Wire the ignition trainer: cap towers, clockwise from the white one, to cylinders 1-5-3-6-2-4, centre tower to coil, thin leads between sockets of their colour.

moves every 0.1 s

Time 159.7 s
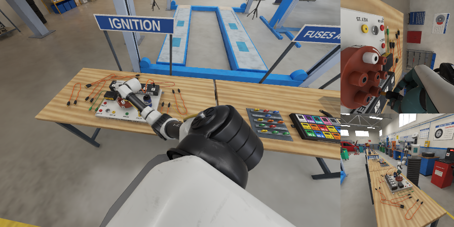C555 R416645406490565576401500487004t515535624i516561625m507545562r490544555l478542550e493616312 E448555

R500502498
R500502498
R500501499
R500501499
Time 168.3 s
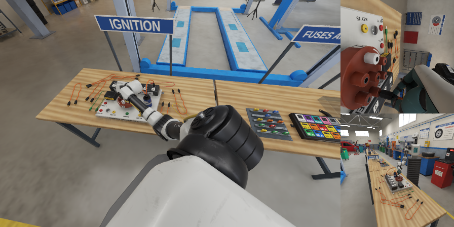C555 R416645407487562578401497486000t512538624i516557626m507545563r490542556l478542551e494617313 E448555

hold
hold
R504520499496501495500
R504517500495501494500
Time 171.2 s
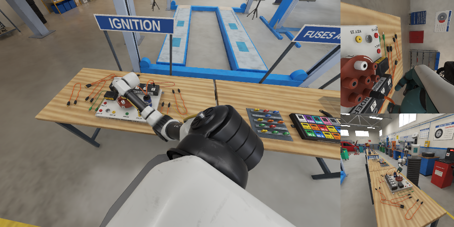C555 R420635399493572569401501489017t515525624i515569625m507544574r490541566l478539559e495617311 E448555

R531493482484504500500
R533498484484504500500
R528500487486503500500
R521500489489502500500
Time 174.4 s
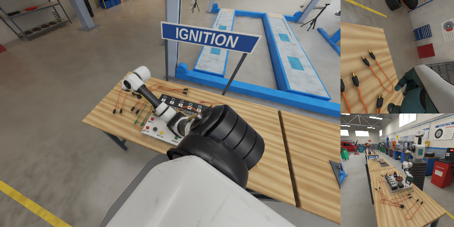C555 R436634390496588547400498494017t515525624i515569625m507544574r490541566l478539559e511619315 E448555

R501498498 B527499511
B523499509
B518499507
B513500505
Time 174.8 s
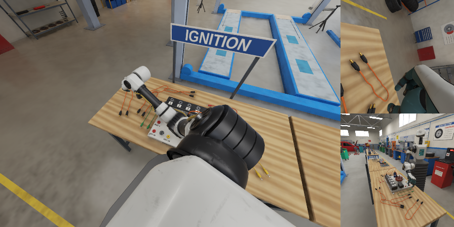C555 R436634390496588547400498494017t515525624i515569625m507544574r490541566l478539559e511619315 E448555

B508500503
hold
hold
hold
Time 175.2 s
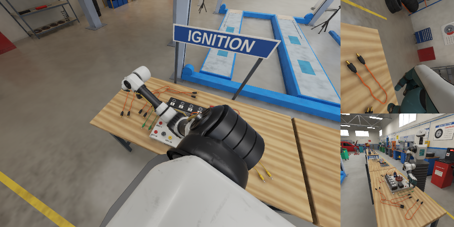C555 R436634390496588547400498494017t515525624i515569625m507544574r490541566l478539559e511619315 E448555

hold
hold
R504505498494502501500
R510512496486504501500
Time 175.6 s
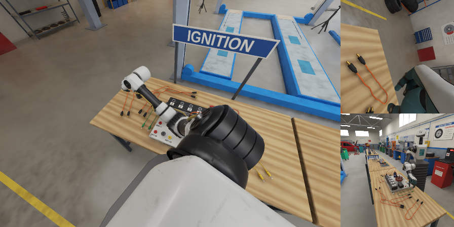C555 R435635390496588547400498495017t515525624i515569625m507544574r490541566l478539559e511619316 E448555

R515519496480506502500
R518522495476508503500
R521526494473509503500
R522528494470509504500
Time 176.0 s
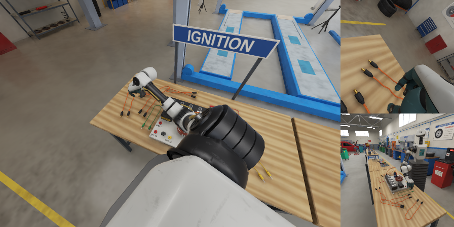C555 R443646387496599512400495508017t515525624i515569625m507544574r490541566l478539559e519615322 E448555

R522529494470509504500
R521529494471509503500
R517529493472509503500
R513527494475508503500
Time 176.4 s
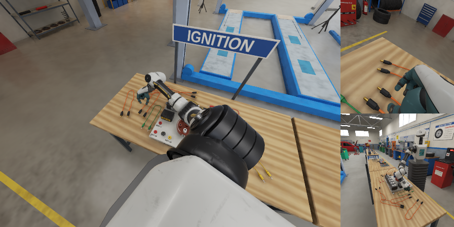C555 R451659383490595470403497523017t515525624i515569625m507544574r490541566l478539559e524611327 E448555

R507523494481506503500
R501519494487504502500
R498517494493502501500
R498514494
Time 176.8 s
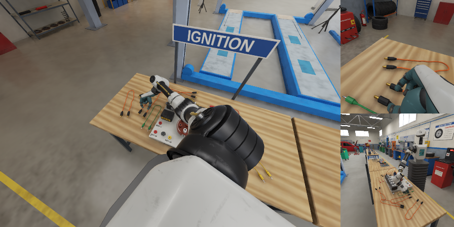C555 R453668381484586451405500530017t515525624i515569625m507544574r490541566l478539559e518609329 E448555

R500508495500500499500
hold
hold
hold
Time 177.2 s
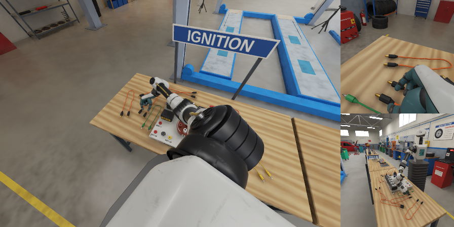C555 R453671380485586451405501530017t515525624i515569625m507544574r490541566l478539559e517609329 E448555

R498504496500502500500
R497511492500504500500
R497515490500505500500
R498514490501504500500
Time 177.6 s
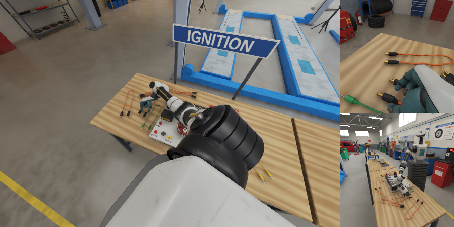C555 R452675378483585451406501534017t515525624i515569625m507544574r490541566l478539559e518611326 E448555

R498512492
R499509494500501500500
R498506495
R498504496
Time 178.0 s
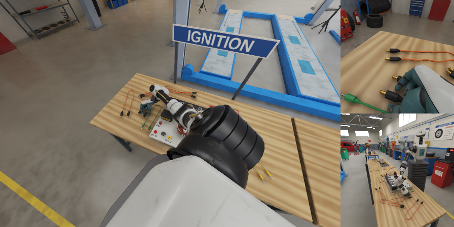C555 R451681375482586452407501536017t515525624i515569625m507544574r490541566l478539559e517613325 E448555

hold
hold
R501499497t500505500i500496500
hold
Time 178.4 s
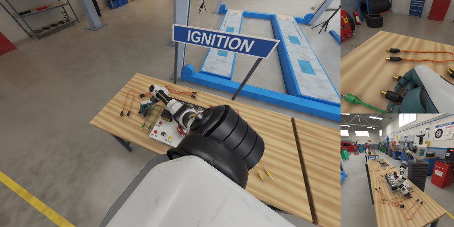C555 R451681375482586452407501536015t516526625i515567625m507544574r490541566l478539559e517613324 E448555

Ri500496500
Rt499505500i500495500
Ri500495500
Rt499504500i500495500
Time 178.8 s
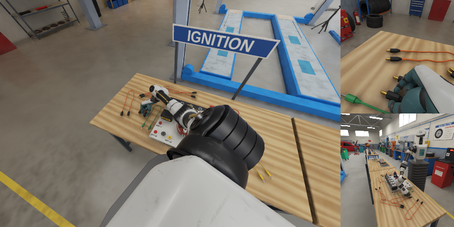C555 R451681375481586452407500536008t516531625i515562626m507544574r490541566l478539559e517613324 E448555

Rt499505500i500495500
R501499499t499506500i501494500
Rt499502499i500497499
Rt500511496i502488496m500500499r500500499l501500499
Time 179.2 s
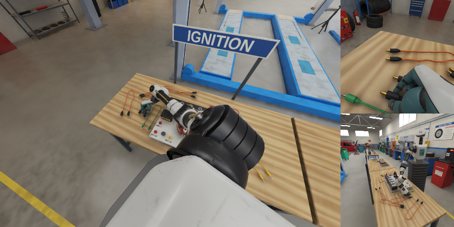C555 R451680375481586452407500536005t516532625i515560626m507544574r490541566l478539559e518613324 E448555

Rt501521492i504479491m500500497r500500497l501500497
Rt502528488i505474488
Rt502524491i504477490m500500497r500500497
Rt502525490i504476489m500500497r500500497l501501498
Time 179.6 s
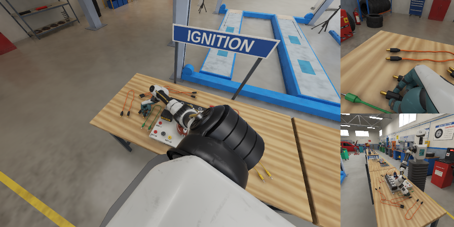C555 R451681375482586452407501536003t516534624i516559625m507544571r490540562l479539557e517613324 E448555

R500497499t502527488i505474487m500500497l501501498
R500492499t502525490i505476489m500500497r500500497l500500498
R500484499t502522491i504478490m500500497l500500498
R500477498502501498500t501514496i502486495m500500497r500501497l500500498
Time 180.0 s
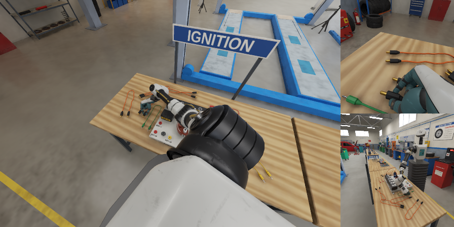C555 R451677375482586452407501537003t516534624i519559626m507544567r490540559l479540554e520614324 E448555

R501472498503503496500t501513496i502487495m500500497l500501498
R507467498505507491500t502514495i499485494m500500497r500501498l500501498
R514465498508510487500t503519493i502482493r500501498
R522460498510512483500t503521492i503479491m500501498l500501499
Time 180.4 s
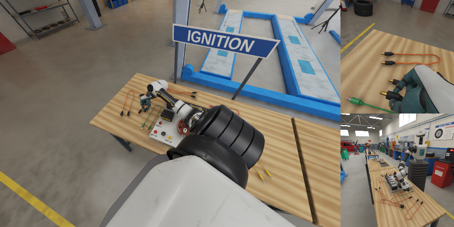C555 R455664375491592462413511547004t515533624i516559625m507544564r490542557l478541552e530616321 E448555

R529455499512515479500t504524491i504476490r500501499l500501499
R538458499513517477500t504527489i505474488r500501499
R545467500514517476500t504528488i505472487
R551477501514517475500
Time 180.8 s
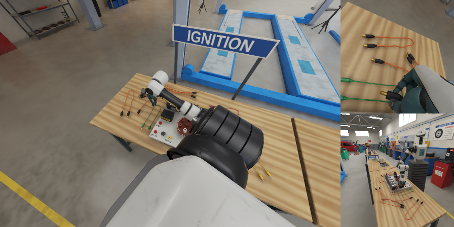C555 R473649377515597481433524570003t515534624i517559625m507545563r490543556l478542551e541616319 E448555

R554484502514517475500
R556491502513517475500t505528488
R557495502513517475500
R556497502513517475500
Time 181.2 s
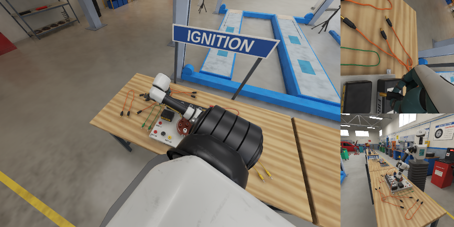C555 R495645378541591491459527587003t514534624i517559626m507545563r490543556l478542551e547617315 E448555

R556497502514517474500
R556496503513517474500
R557494503513517474500t508527488i504472486
R554493503513516476500
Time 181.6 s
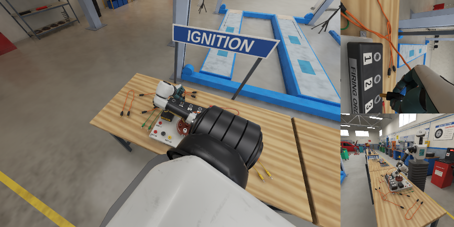C555 R520643380569572494491517598003t514534624i517559626m507545563r490543556l478542551e550618310 E448555

R549494503512515477500
R533503503510512482500
R514517501507509487500
R502522499504505492500
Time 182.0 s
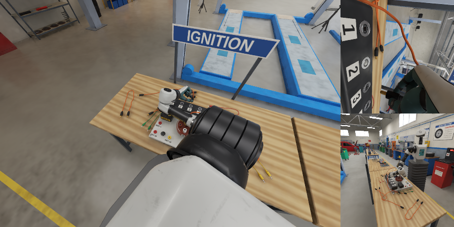C555 R535646381584553489513501599003t518534624i516559625m507545563r490543556l478542551e549620307 E448555

R498519499
R499511499t503527489i505473488
Rt502519493i504481492r499501500
Rt501512497i502488496
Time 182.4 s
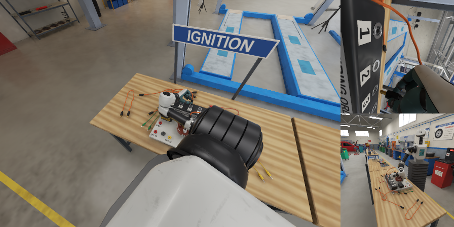C555 R536650381585551489513500599004t518534624i518560626m507545563r490543556l478542551e546622305 E448555

Rt501512496i501487495
hold
hold
hold
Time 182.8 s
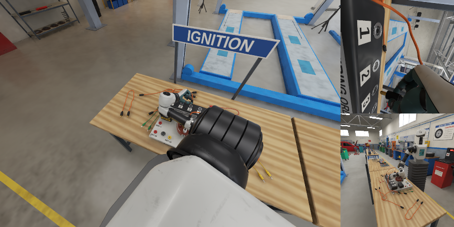C555 R535650381585551489513500599005t517533624i516559625m507545563r489543556l478542551e546622305 E448555

R499499500
R499503500
R500506500
R500506499
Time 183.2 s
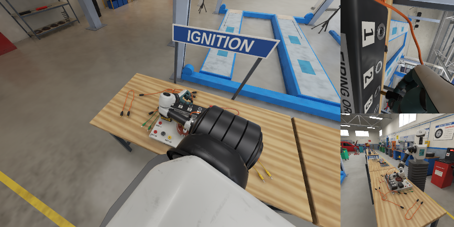C555 R536652381585551489513500599005t517533624i516559625m507545563r489543556l478542551e545623304 E448555

R499505499
R499504499
R499502499
R499501499
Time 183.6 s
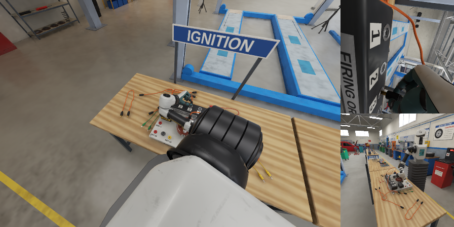C555 R535654381585551489513500599005t517533624i516559625m507545563r489543556l478542551e545623304 E448555

R500501499
hold
R500500500
hold
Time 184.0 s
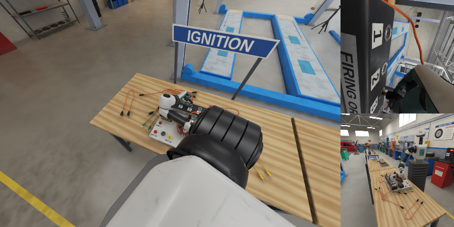C555 R536655381585551489513500599005t516533624i516559625m507545563r489543556l478542551e545623304 E448555

hold
Rt503517495i503485495
Rt503521493i503481493
R499500498t504530487i505472486
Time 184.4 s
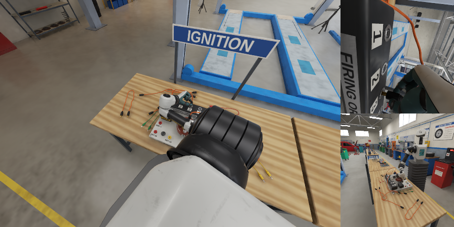C555 R536655381585551489513500599004t516534624i516559625m507545563r489543556l478542551e544623304 E448555

R499501497t505531486i506470485
R500503497
R500505497t506534484i507466482
R500506496t506537481i508463479
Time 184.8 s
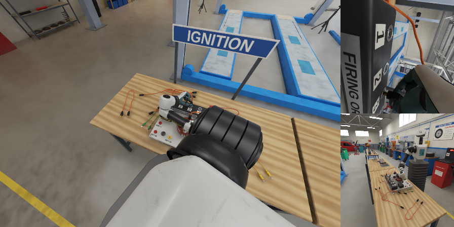C555 R535655381585551489513499599003t515535624i516559625m507545563r489543556l478542551e544624303 E448555

R499507496
R500508496t507536481
R499507497i508463478
R500507497
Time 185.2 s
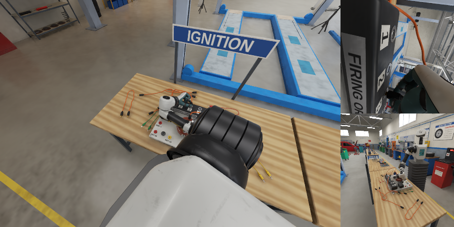C555 R535657381585551490513499599002t515536624i516560625m507545563r489543556l478542551e544624303 E448555

hold
R500506497
hold
Rt506530486i507467483
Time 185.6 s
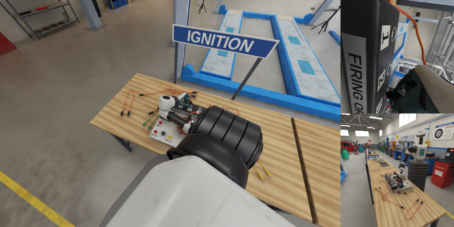C555 R535657381585551490513499599002t515536623i515560625m507545563r489543556l478542551e543624303 E448555

R500502497t503513496i503485495
R500498498t500499500i500501500
R500496499t500497500i500502500
R500496499t499496500i499504500
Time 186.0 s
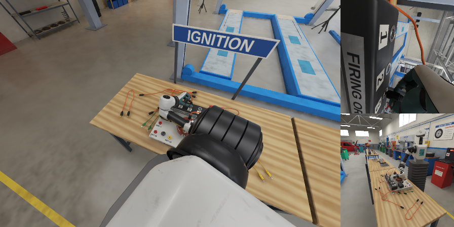C555 R535656380585551489513500599006t515533624i515563626m507545563r489543556l478542551e544624302 E448555

R500494499t499491500i499507500m500499504r500498503l500499503
R500493499i500507499r500499503
R500492499t500495500i500503499m499499507r500498506l501498506
R500492500m499500506l501499503
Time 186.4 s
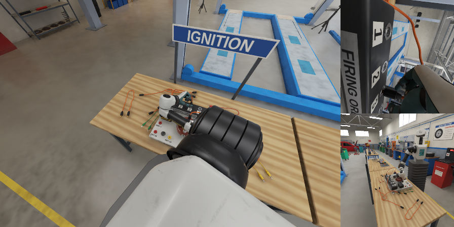C555 R536654380585552489513500599016t515525624i515569625m506544568r490541561l478540555e545623303 E448555

R500492501i500499500m499500506l500500503
R500492500m500499504r500500503l500500502
R500494499m500500503r501500504
Rr501500504
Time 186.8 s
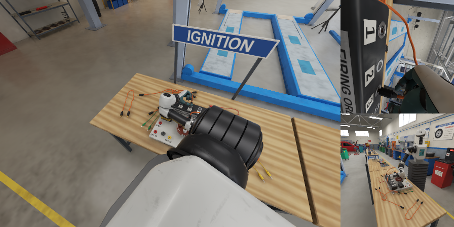C555 R536652381585552489513500599016t515525624i515569625m506543573r490541564l478540558e546623304 E448555

Rr500500505l501500501
Rm500500501r500499504
Rl501499502
Rr500500501
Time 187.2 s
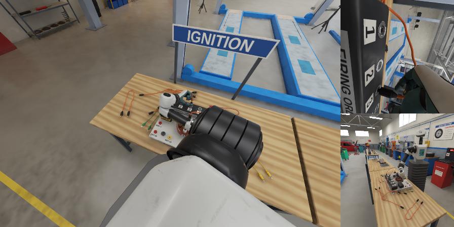C555 R536652381585551489513500599016t515525624i515569625m506543574r490540569l479539559e546623304 E448555

R499499500r500499500
hold
Rr500499499
hold
Rr500500498
hold
R499499499t500503500i500497500r500501498
R498499500
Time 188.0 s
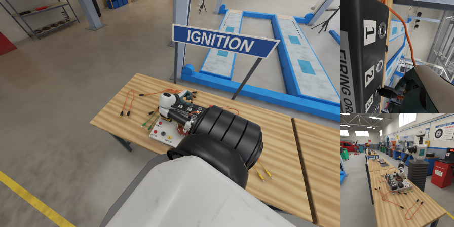C555 R536652381585551489513500599015t515526624i515568625m506543574r490539567l479539560e546623304 E448555

Rt500503500i500497500
Rt500503500i500496500
hold
Rt500503500i500496500
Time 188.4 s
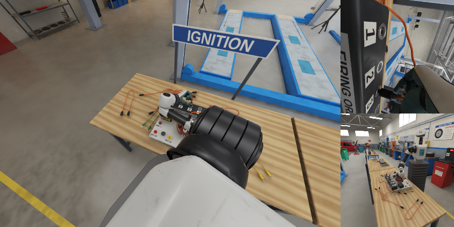C555 R535652381585551489513500599009t515530624i515564625m506543574r490540567l479539560e545623304 E448555

Ri500496500
Rt500503500i500496500
Ri500496500
Rt500498500i500496500
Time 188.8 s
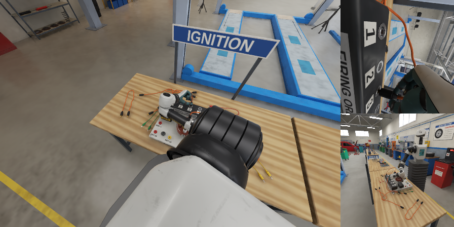C555 R535652381585551489513500599005t515532624i516560625m506543574r490540567l479539560e545623304 E448555

Rt500499500i500499500
Rt501508498i502491497m500500499r500501498l500501498
Rt502519494i504482492m500500497r500500497l500500497
Rt503527489i505473487r500500497
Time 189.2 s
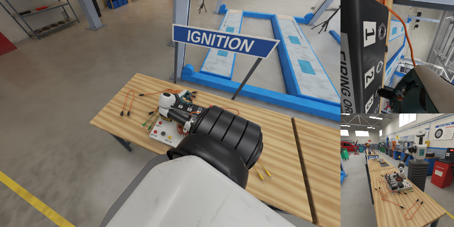C555 R536652381585551489513500599000t516535623i518557625m506544573r490540564l479539558e545623304 E448555

Rt502519493i503480492m500500497r500500497l501500497
Rt502521492i502479490m500500497r500500497
Rt503524490i503476488m500500497r500500497l501501497
Rt502527488i501472485m500500497r500500497
